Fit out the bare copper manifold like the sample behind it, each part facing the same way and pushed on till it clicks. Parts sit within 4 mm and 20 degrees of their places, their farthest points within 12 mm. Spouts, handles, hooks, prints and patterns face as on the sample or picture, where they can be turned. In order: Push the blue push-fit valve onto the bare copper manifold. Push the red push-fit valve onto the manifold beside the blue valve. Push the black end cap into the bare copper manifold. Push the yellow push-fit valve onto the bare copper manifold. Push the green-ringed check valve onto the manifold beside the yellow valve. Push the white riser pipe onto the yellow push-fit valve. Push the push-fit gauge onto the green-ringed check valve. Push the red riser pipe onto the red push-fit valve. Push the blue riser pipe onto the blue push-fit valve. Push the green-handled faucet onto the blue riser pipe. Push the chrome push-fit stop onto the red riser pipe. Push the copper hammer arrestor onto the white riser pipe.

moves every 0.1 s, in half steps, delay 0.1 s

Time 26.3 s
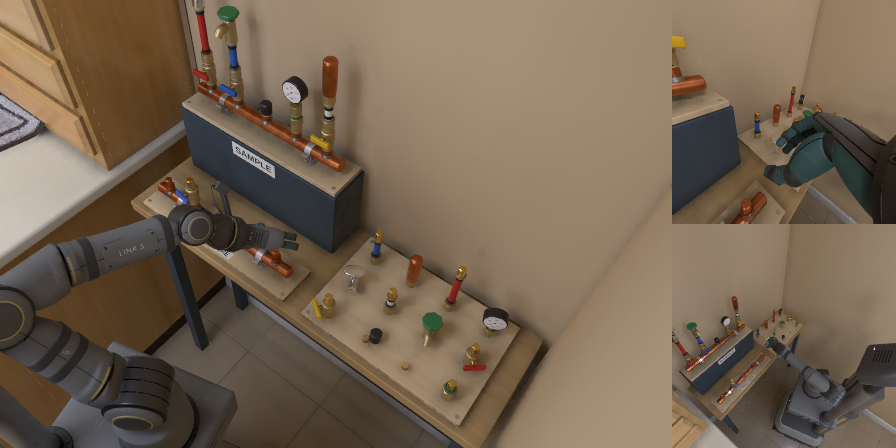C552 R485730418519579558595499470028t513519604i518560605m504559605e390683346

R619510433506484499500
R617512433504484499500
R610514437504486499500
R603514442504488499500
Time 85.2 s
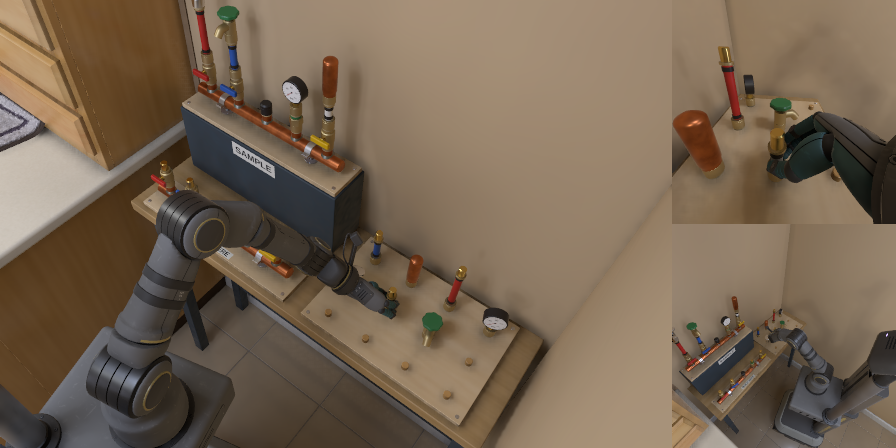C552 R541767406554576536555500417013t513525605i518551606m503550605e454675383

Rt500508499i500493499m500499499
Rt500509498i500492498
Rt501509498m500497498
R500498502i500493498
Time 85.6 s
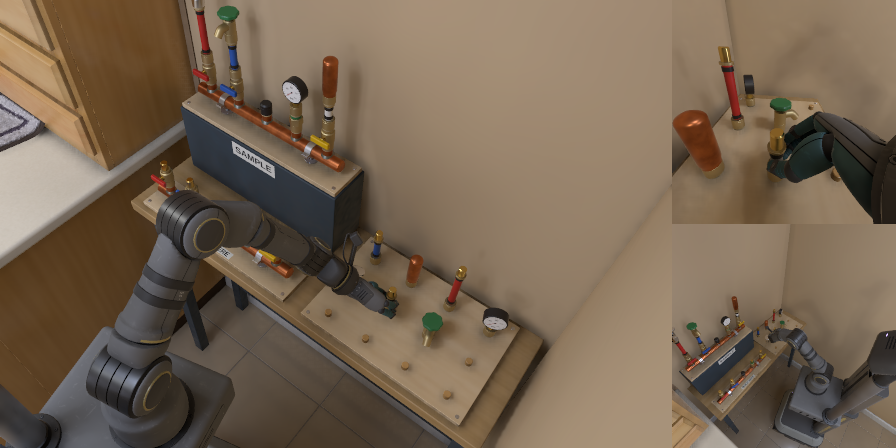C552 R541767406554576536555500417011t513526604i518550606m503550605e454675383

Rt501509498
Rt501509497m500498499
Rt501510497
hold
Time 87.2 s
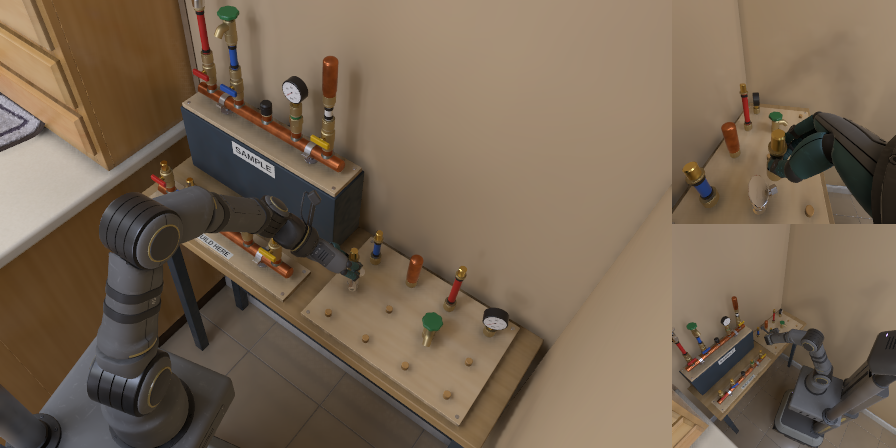C552 R515741416550577540562500421010t512527604i518549605m503549605e439658364

R394450540498490502500
R392452540498490502500
R392454540498492502500
R395462538498492502500
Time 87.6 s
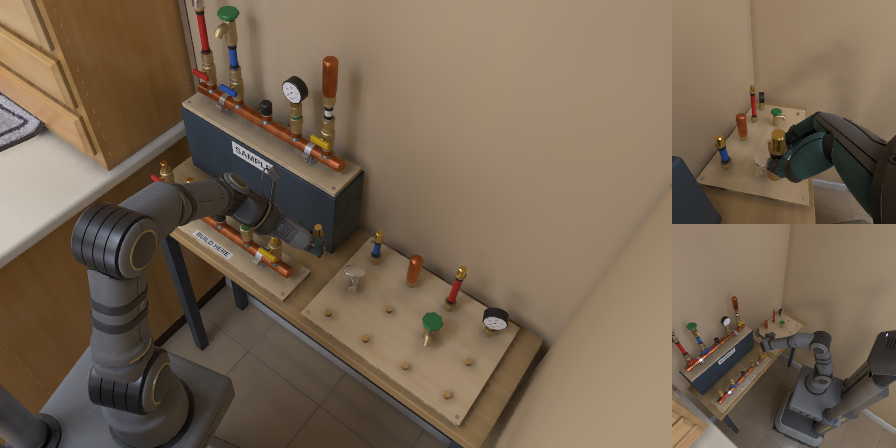C552 R496733423547578542566500425010t512527604i518549605m503549605e434656359

R401472536498494502500
R422492530t503513496
R447508521
R474514511
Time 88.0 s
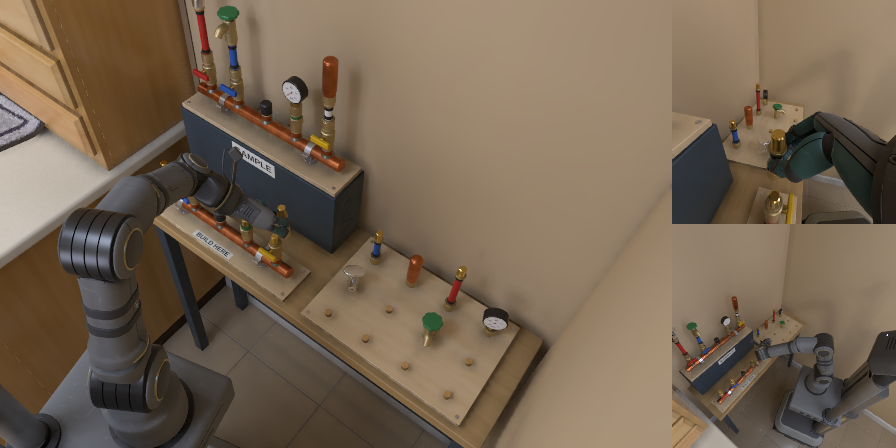C552 R480729429545579542569500427010t513527604i518549605m503549605e431656359

hold
hold
R500500500
hold
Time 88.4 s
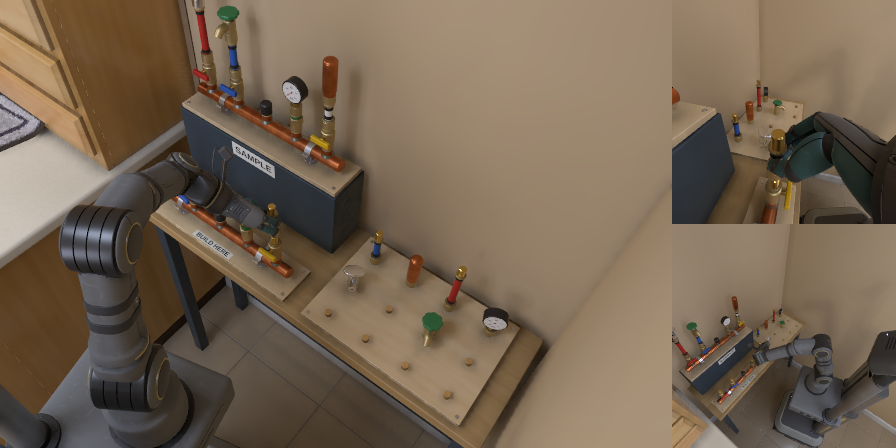C552 R478730430545579542569500427010t513527604i518549605m503549605e431656360

hold
R502504500500500502500
R502508500503500504500
R502512500
R502514502503500504500
R502514502
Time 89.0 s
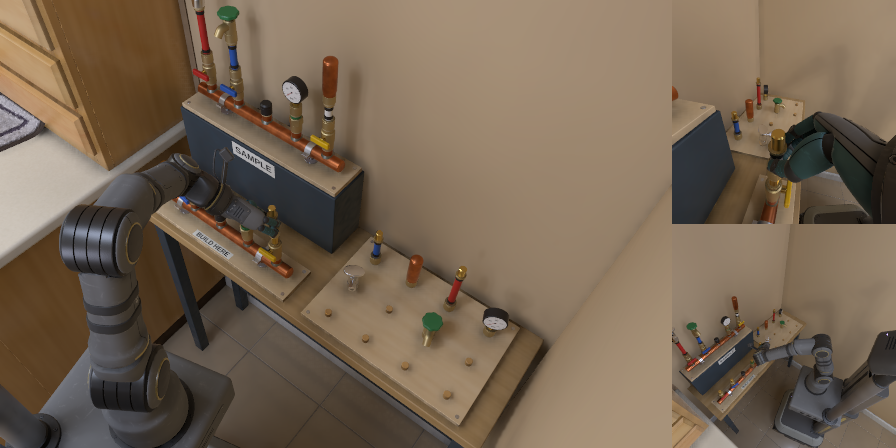C552 R478732430544579543569502427010t513527604i518549605m503549605e431656360

R502514500t503513496m501498500
R502514500
R500514500
R500514500
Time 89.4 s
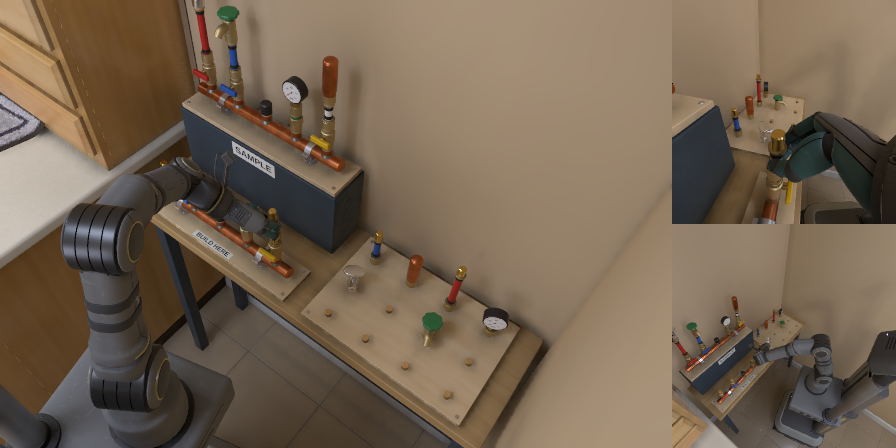C552 R478734430543579544569503427010t513527604i518549605m504549605e431656361

R500514500
R502514500
R502512502
R502510502
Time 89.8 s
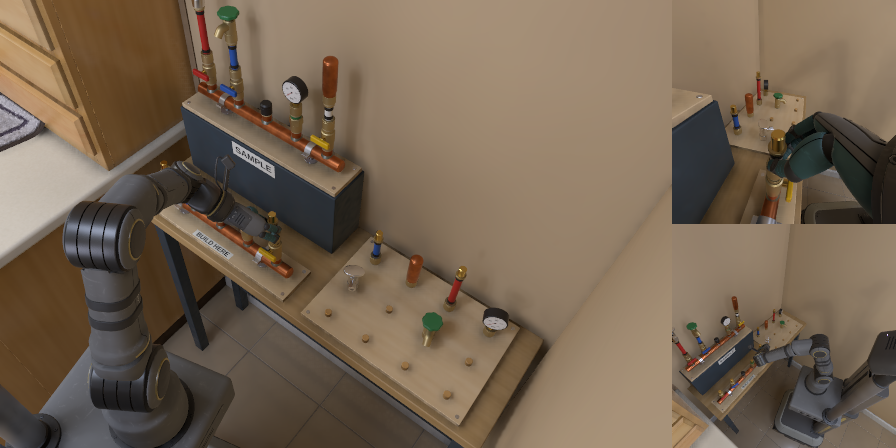C552 R478737430543579544569503427010t513527604i518549605m504549605e432657362

R500510502
R500508500
R500508502
hold
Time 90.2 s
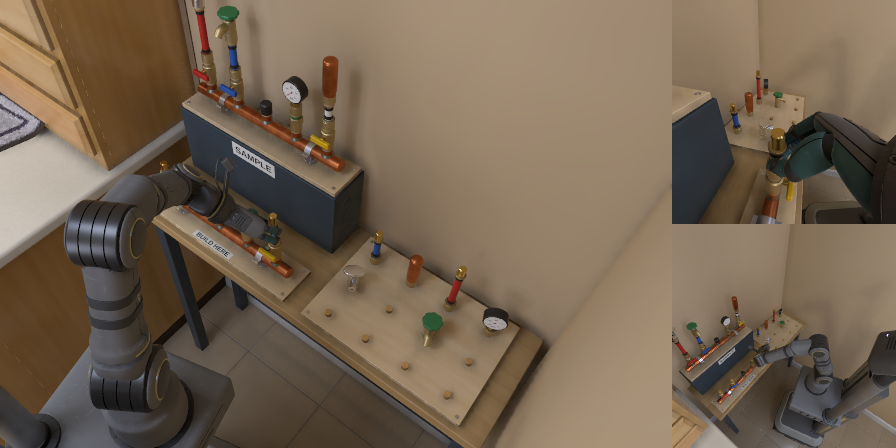C552 R478738430543579544568503427010t514527604i519549605m504549605e432657363

R502500502t502513496i498489496
hold
hold
hold
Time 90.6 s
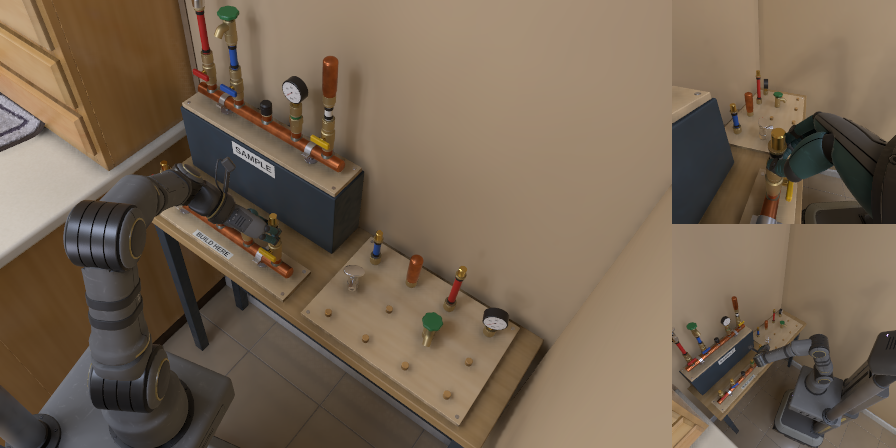C552 R478738429543579544569503427010t514527604i518549605m504549605e432657363

hold
hold
R500502502
R500504502t503525489i499481491m500494497
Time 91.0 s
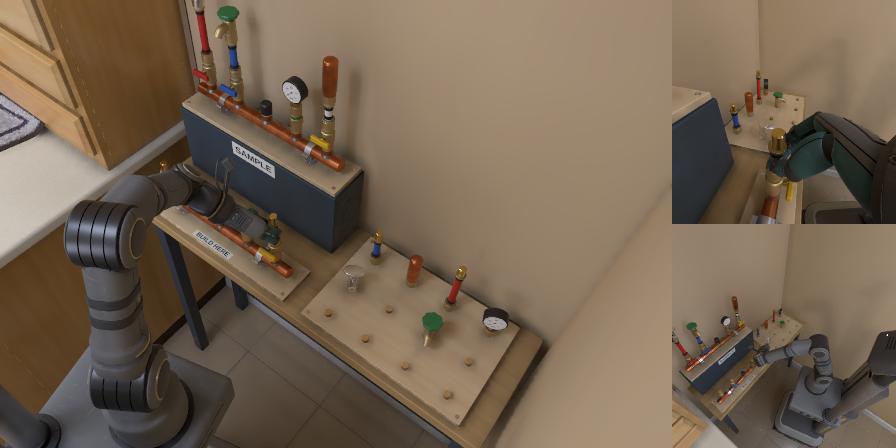C552 R478738429543579544569503427010t514527604i517549605m504549605e432657363

R501510504t505537478i499472484m500489494
R503514504t506541474i498470482m500487494
R503518504t506540474i496469481m500486493
R503522504
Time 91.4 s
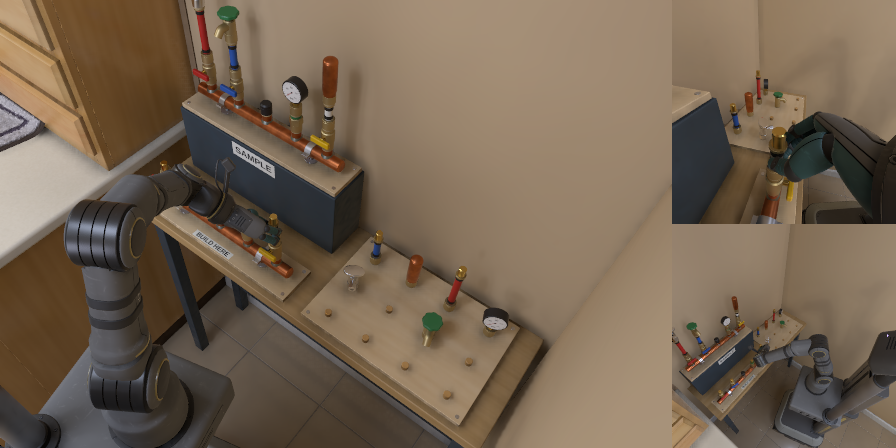C552 R478738429544579544568503427008t514529604i518549605m503549605e432657364

R503524505t505539474i498470483m501485492
R503526505
R503530505
R503502504500500500500
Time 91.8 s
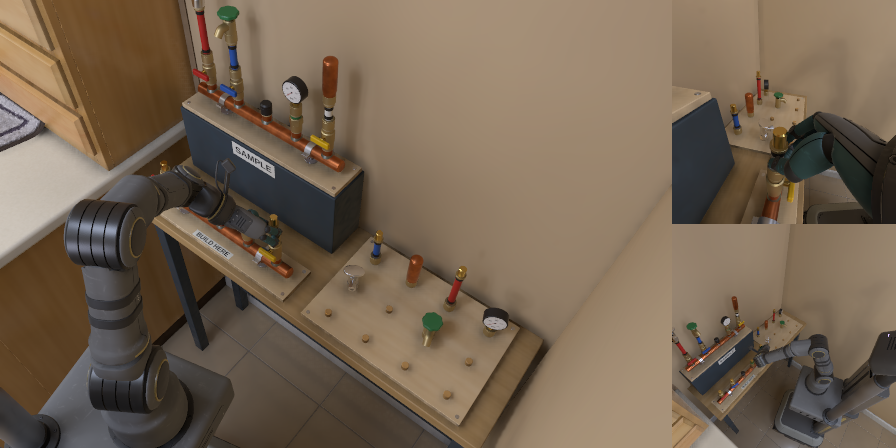C552 R478738430544578544569502427007t513529604i518548605m501548604e432657364

R501500504500500502500
hold
hold
hold
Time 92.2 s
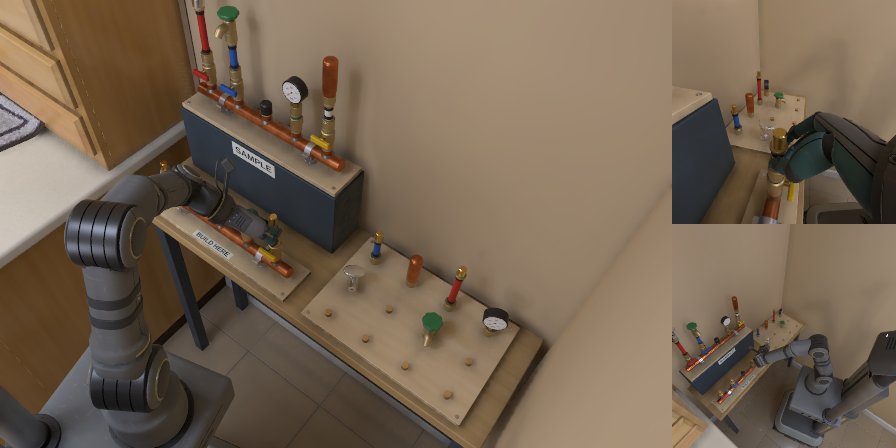C552 R478738430544578544569503427007t512529603i518549605m500549604e432657363

R502504502
hold
R502500502
R502496502498500502500
R502494502
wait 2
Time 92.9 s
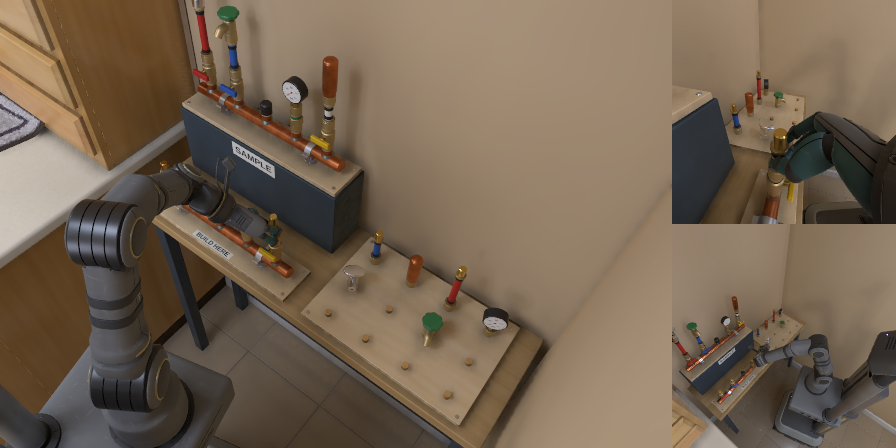C552 R478738430543579543568502427007t512529603i518549606m500549605e432657363

R502498502t507537478i498473484
R502502502t503518493i499487495m502494497
Rt500499500i500501500m500501500
hold
Rt500499500i500501500m499502500
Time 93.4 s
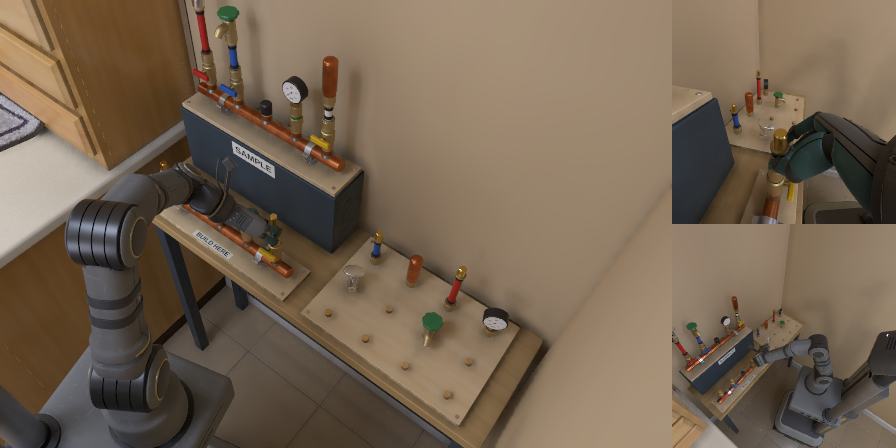C552 R478738430543579543568503427010t512527604i518551606m500549605e432657364

Rt500499500i500501500m499503500
Rt500497500i500503500m499505500
Rt501495500i500506499m501507500
Ri500505500m503507501
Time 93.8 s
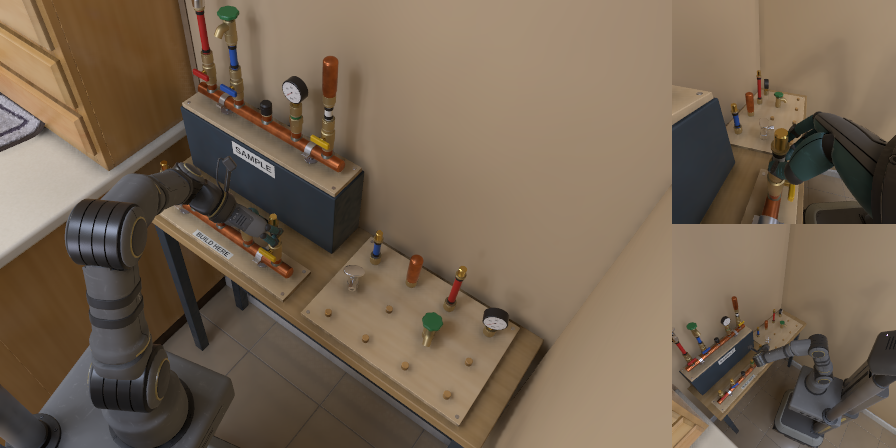C552 R478738430543579544568503427015t512525604i518553606m499552604e432657364

R502502500t501498501i500502500m504506502
Rm503501501
R502502500m502498500
hold
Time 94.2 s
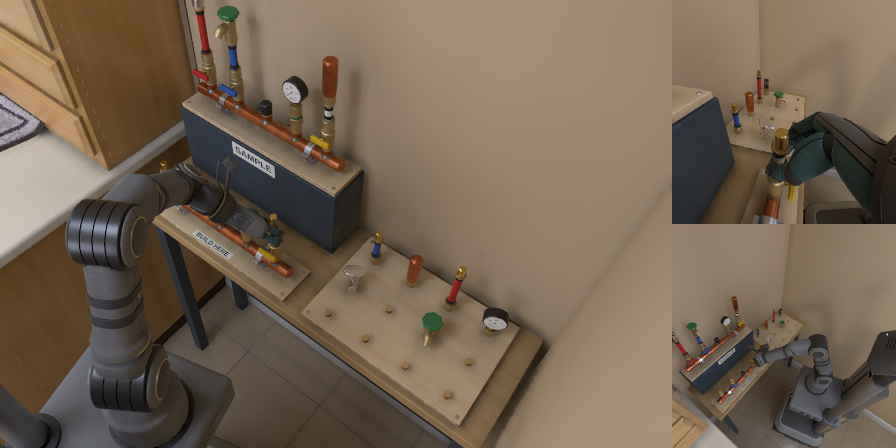C552 R478738430543579544568503427022t512522605i518556606m503558606e432657364

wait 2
R487478484t500495500i500505500m500505500
R479458468500498500500t500489500i500511500m500511500
R495438446500496500500t500485500i500516500m500515500
R529434433500492500500t500484500i500516500m500516500
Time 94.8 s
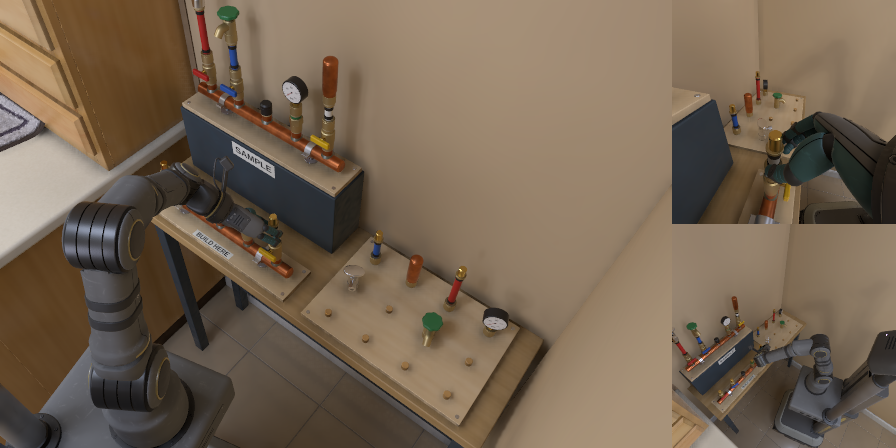C552 R476735428543579544569503427031t512518605i518561606m504561605e431656360

R571446430500490500500
R599466435500488498500
R619484441500486498500
R626496448500486498500
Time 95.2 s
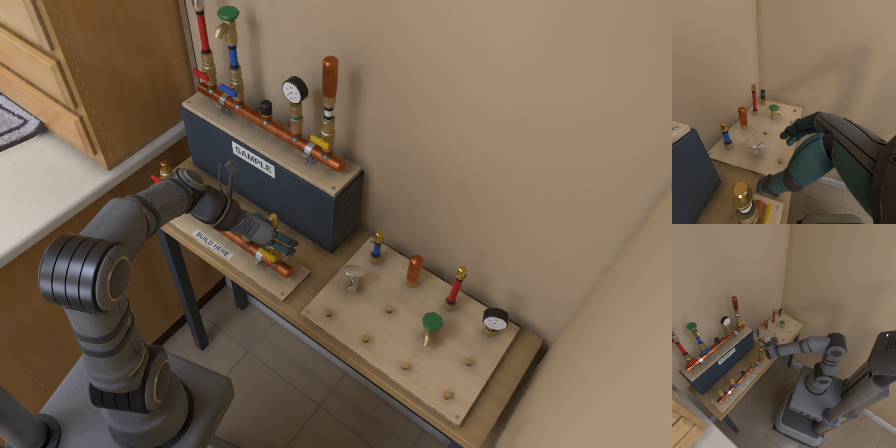C552 R488725415540579547574503432061t512502605i518576606m504577605e431653342

R629502451502484498500
R629508453502484498500
R630512455502484498500
R630516457500482498500
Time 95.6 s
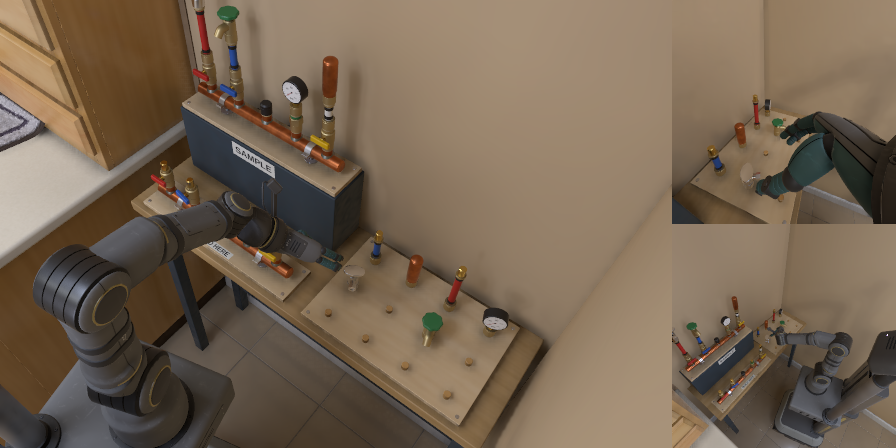C552 R509726407536578551580502440062t512502605i518576606m504577605e433653340

R632520459500482498500
R632522459502482498500
R631524461502482498500
R629526461502482498500
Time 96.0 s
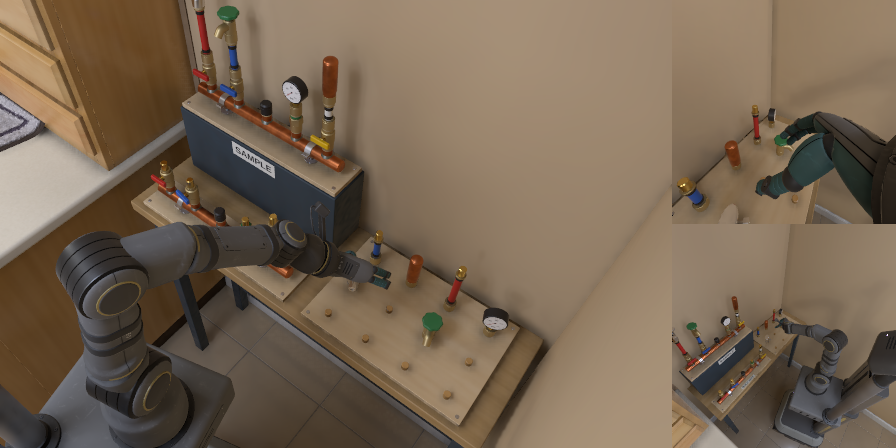C552 R529729400532578554585502448062t512502605i518576606m504577605e437653346

R619526465502484498500
R610526469502486498500e582530530
R607526472502486498500e594532499
R614530471502486498500e604542489
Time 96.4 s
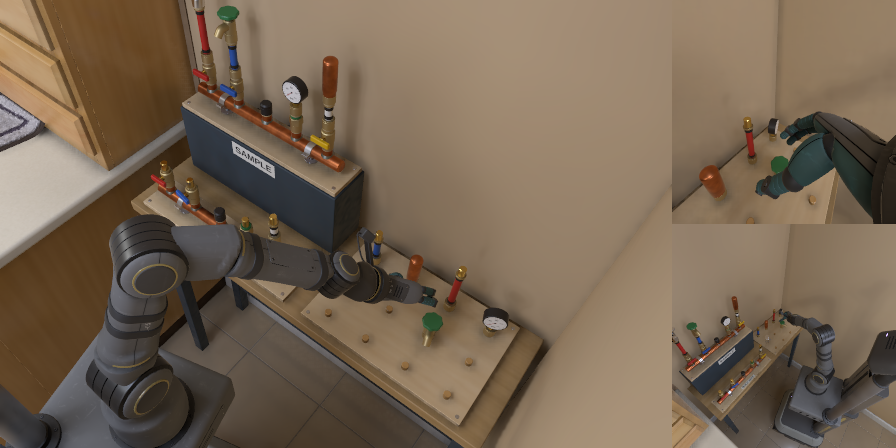C552 R549734394527577558590501457062t512502605i518576606m504577605e449657355

R622534469502486500500e607556493
R627540470502486500500e607570503
R627546474502486500500e604584509
R626552478502486498500
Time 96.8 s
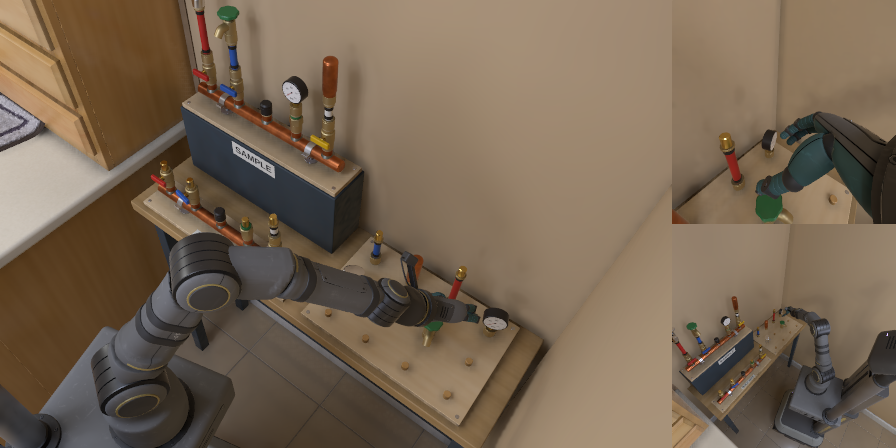C552 R569739388522577560594501465062t512502605i518576606m504577605e467666354

R614554487502488498500
R591554498502492498500
R562546506
R533530510
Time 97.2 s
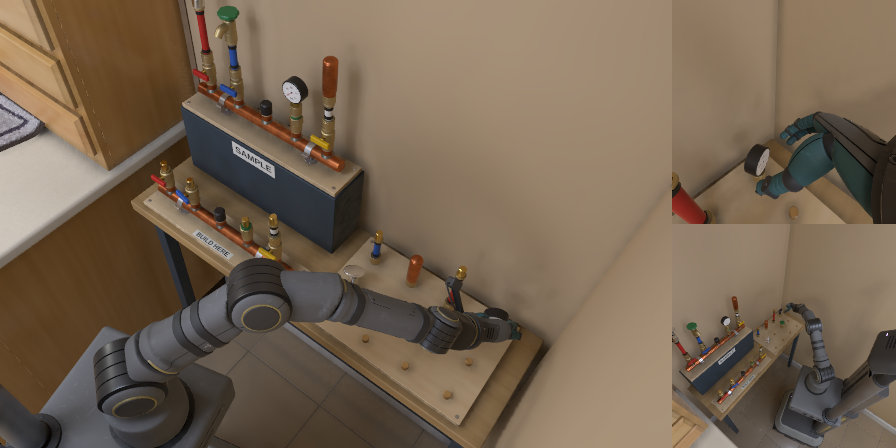C552 R590749385517576562596500472062t512502605i518576606m504577605e485686356

R514514507502500500500
hold
hold
hold
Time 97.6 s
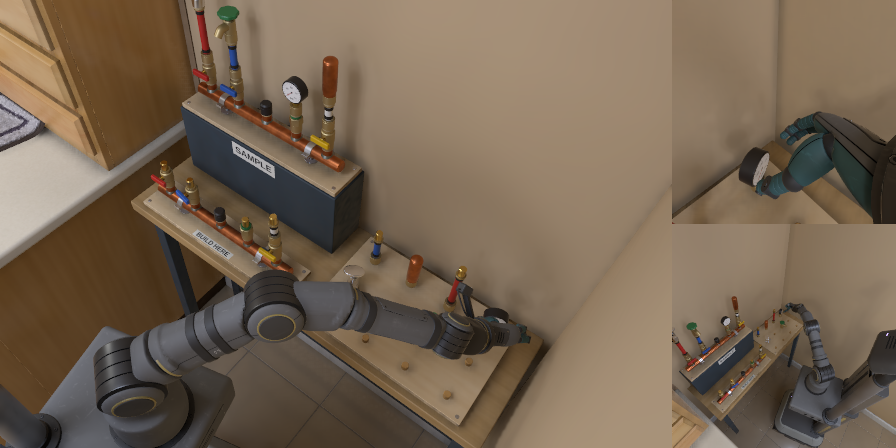C552 R593752385517576563596500473062t512502605i518576606m504577605e486689356

hold
hold
R498498502
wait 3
R500510512
R502520522
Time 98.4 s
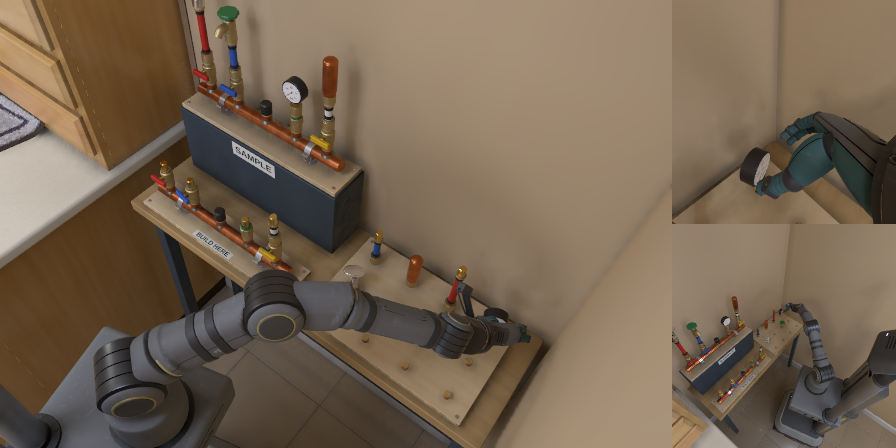C552 R593752386518576563596500473062t512502605i518576606m504577605e486689356

R505534536
R508538541500502498500t500501500i500499500m500497500
R508536537t500504500i500497500m500495500
R506528529m500495500
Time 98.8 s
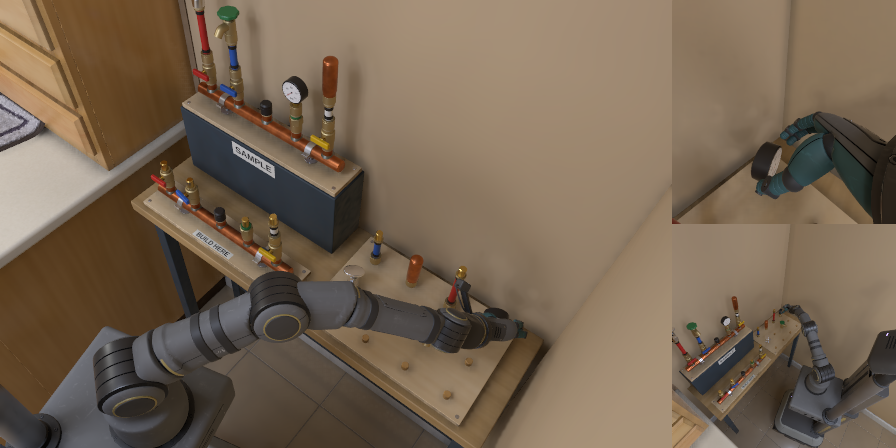C552 R594758392518576563596500472060t512503605i518575606m504574605e488695359

R504516518t500504500i500497500m500495500
Rt500503500i500497500m500495500
Rt500503500i500497500m500495500
Rt500503500i500497500m500495500
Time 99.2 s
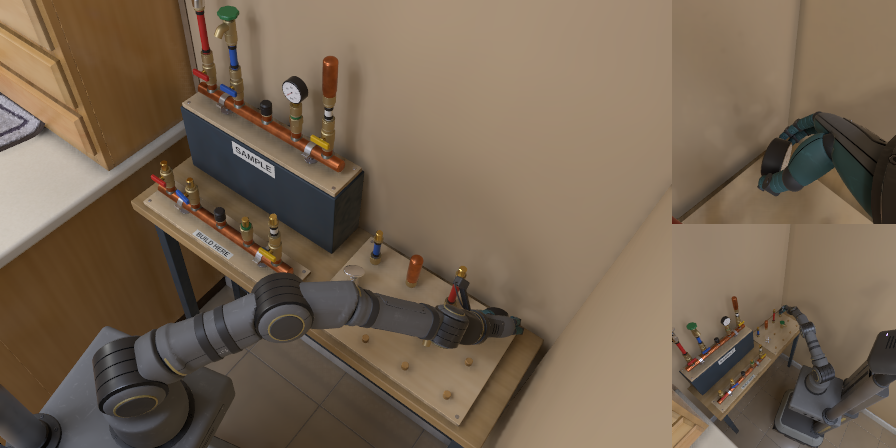C552 R595761394519576563596500472052t513507605i518572606m504569605e489697360

Rt500504500i500496500m499500500
Rt500499500
Ri500496500
Rt500502500i500498500m500498500
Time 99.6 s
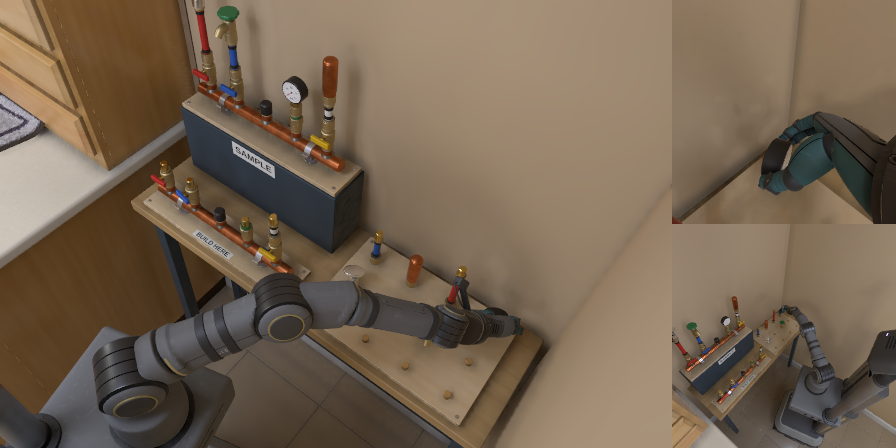C552 R595761394519576563596500472050t512507605i518568606m503569606e489697360

Rt501512499i499494499m501496499
R500496500t501520497i499489498m501493498
R500478500t501521497i499487498m501493498
R500454502t501521496i500485497m500491498
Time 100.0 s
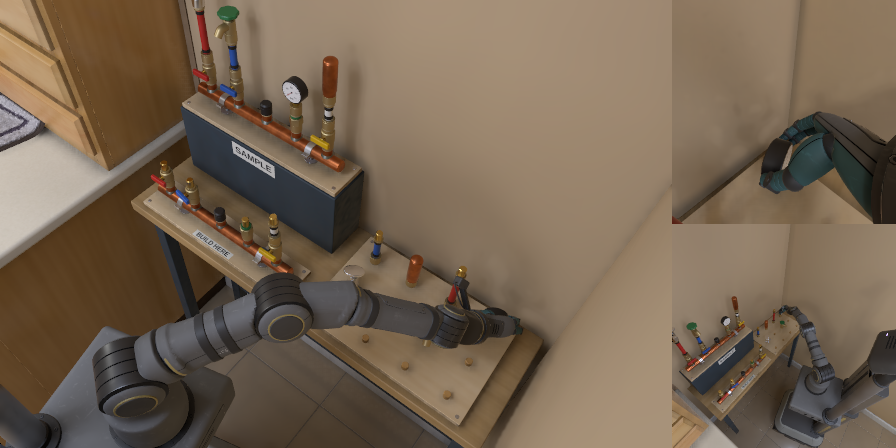C552 R595760394519576563596500472046t513509604i518567605m503568605e489697360

R496420503
R493394506500504500500t502521497
R482378512i499486498
R471374518500506500500
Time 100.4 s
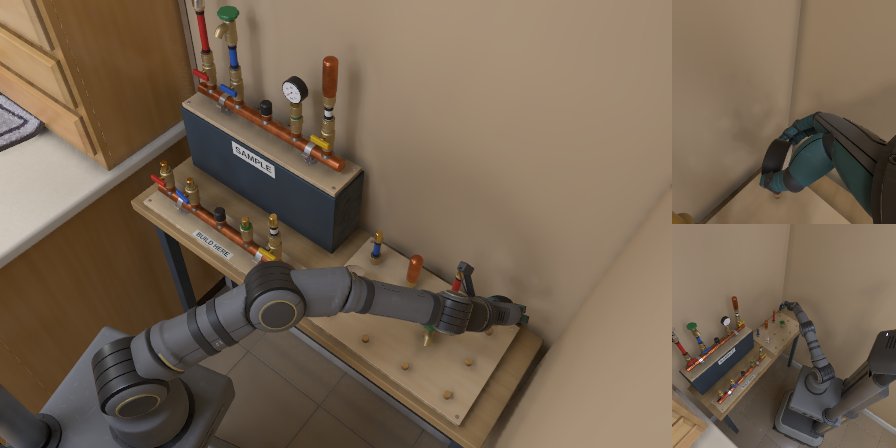C552 R594747395519576562596500471045t512509604i518566605m503567605e486692362

R457378527500508500500
R442386536500508500500
R425398544500508500500
R412412549500508500500
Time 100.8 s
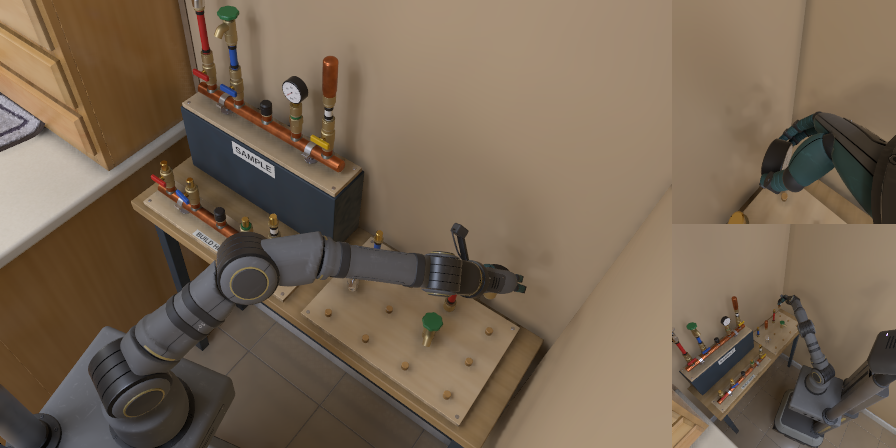C552 R585724401522576562594500466045t512509604i518566605m503567605e472677368

R401428553498508500500
R393440555498508500500e395452534
R387452556500508500500
R383460557500508500500
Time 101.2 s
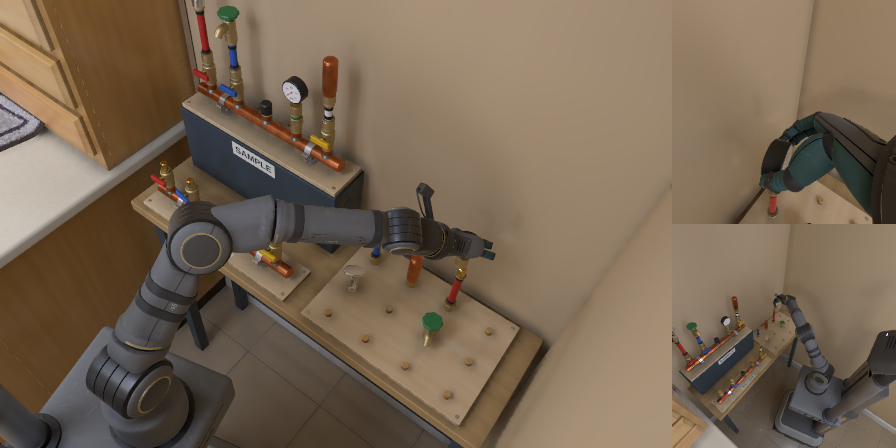C552 R569714409525576560593499462045t512509604i518566605m503567605e459669372

R381468555500508500500
R378474553498508502500
R376480552498508502500
R375484550498510500500
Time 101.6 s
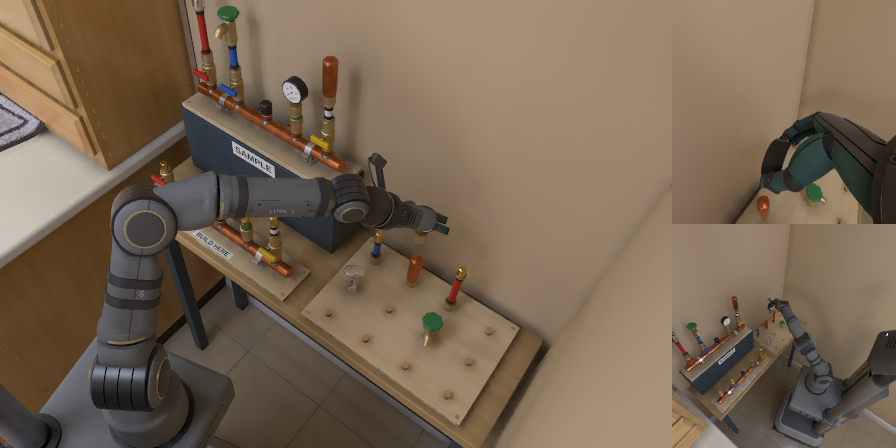C552 R549708418528576559591500458045t512509604i518566605m503567605e439664376

R373488548500510500500
R373488546500508500500
R370490545500508500500
R370494545500508500500e384554511
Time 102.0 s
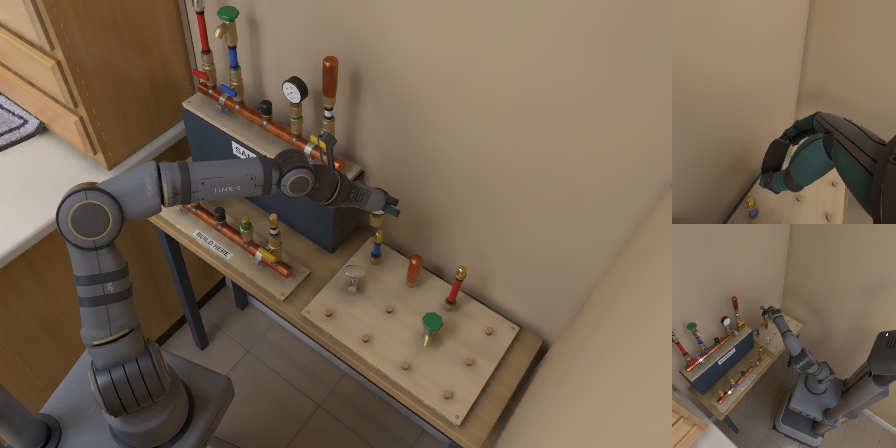C552 R527706426531576558588500452045t512509604i518566605m503567605e419667379

R370498543498508498500e389560506
R370502541498508498500
R371506539498508500500
R371510537500508500500
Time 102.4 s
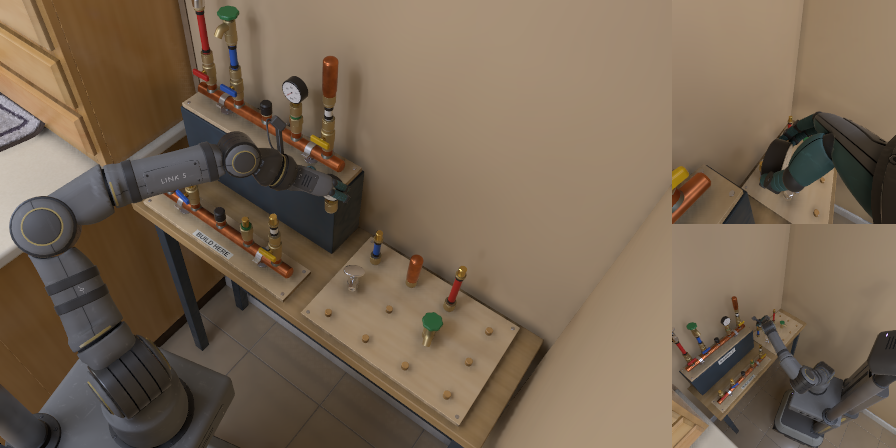C552 R505706434534576556585500448045t512509604i518566605m503567605e400676380

R370516535500508500500
R370522531498508500500
R371532528498506500500
R379544525498506500500
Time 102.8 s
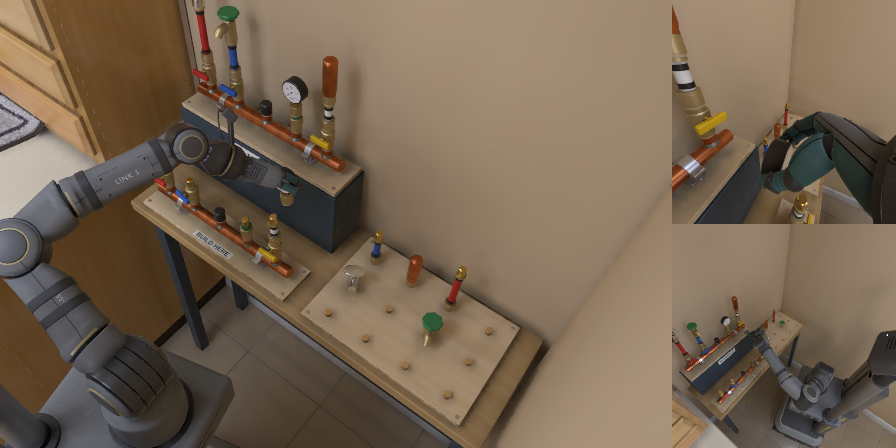C552 R479710440537576554582500443045t512509604i518566605m503567605e383689375

R391562518
R411576514498504500500
R442578508
R470566504
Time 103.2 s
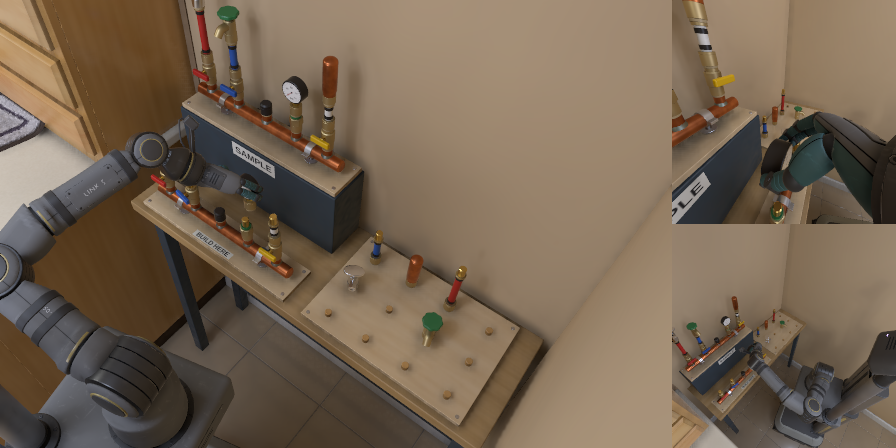C552 R463721443539576552581499441045t512509604i518566605m503567605e375699370

R490542502500502502500
hold
hold
hold
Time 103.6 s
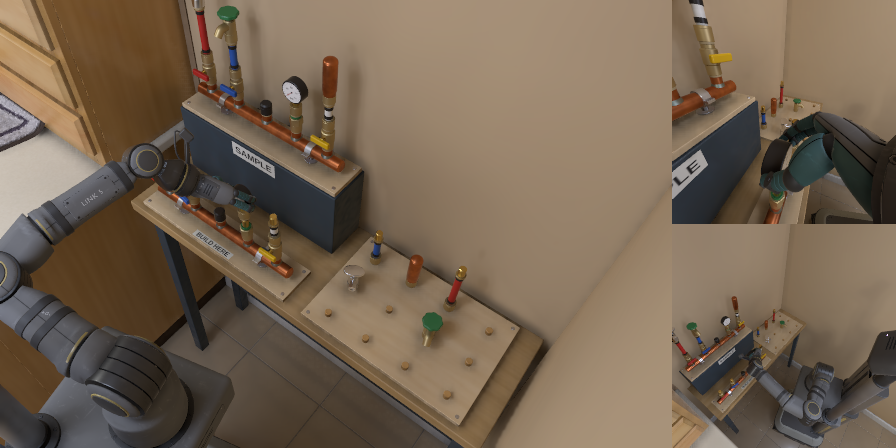C552 R461727443539576552580500440045t512509604i518566605m503567605e374701370

hold
hold
hold
R506498499
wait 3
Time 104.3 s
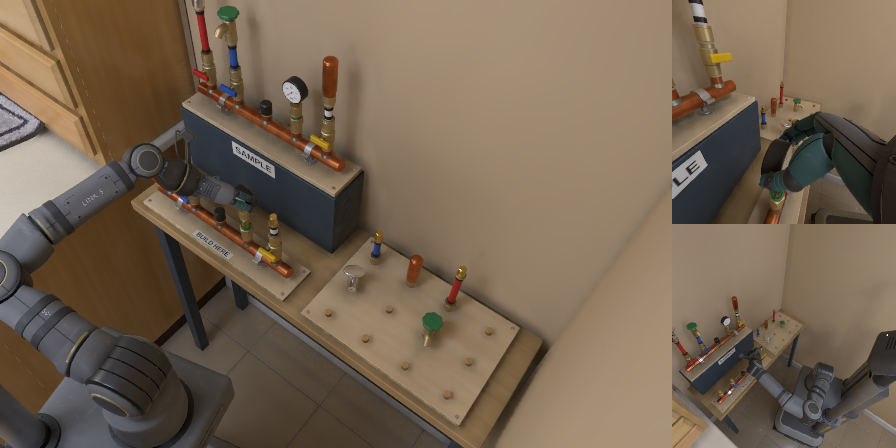C552 R461727443539576552580500440045t512509604i518566605m503567605e374701370

hold
R502502498502500500500
R502506498504498501500
R502510498507498503500
R502512500507498503500
R502514500
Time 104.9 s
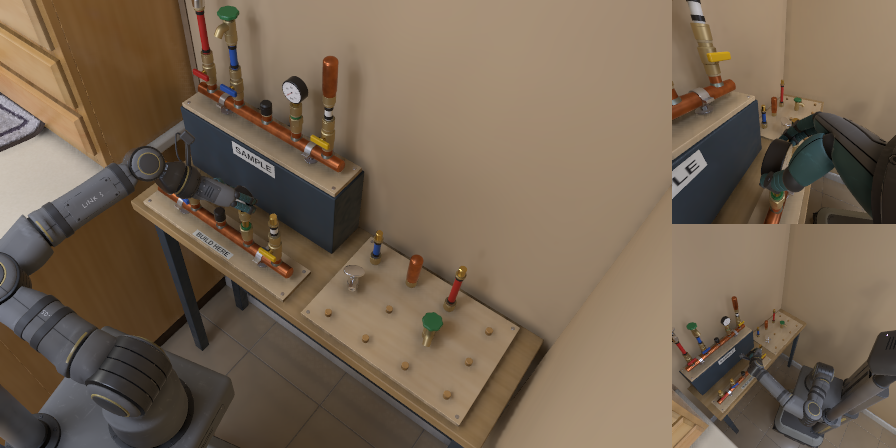C552 R461728442538575554580502441045t512509604i518566605m503567605e374701369

R502514500
R502514500
R502512500
R502512500
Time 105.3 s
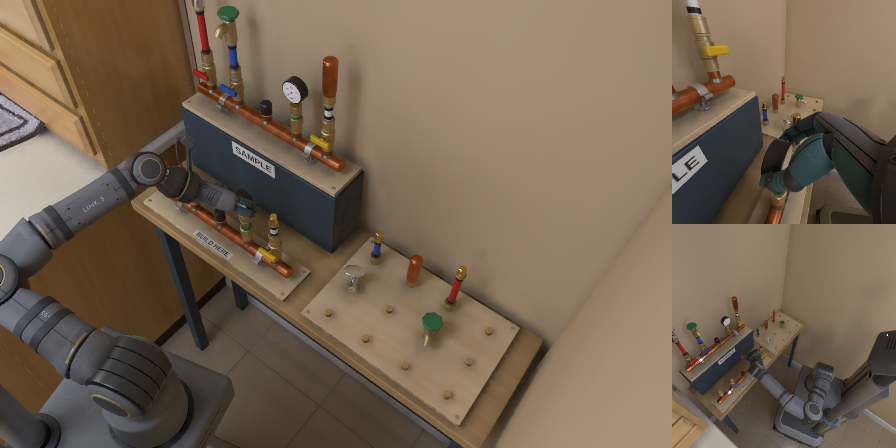C552 R461731443538574555581503441045t512509604i518566605m503567605e373702369

R502512500
R502514500
R504512499
R504512499
